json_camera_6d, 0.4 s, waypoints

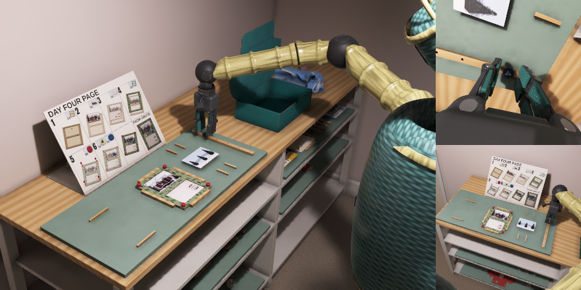R -46 -66 2009, -3 86 51, -83 -31 47, 37. Camera 1044, 3 -86 -52
{"arm": {"position": [-0.046, -0.066, 2.009], "rotation": [-0.559, 0.408, -0.722, -0.829, -0.309, 0.467], "gripper": 0.037}}

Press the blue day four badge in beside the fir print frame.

{"arm": {"position": [-0.046, -0.054, 2.020], "rotation": [-0.553, 0.421, -0.719, -0.833, -0.304, 0.462], "gripper": 0.037}}
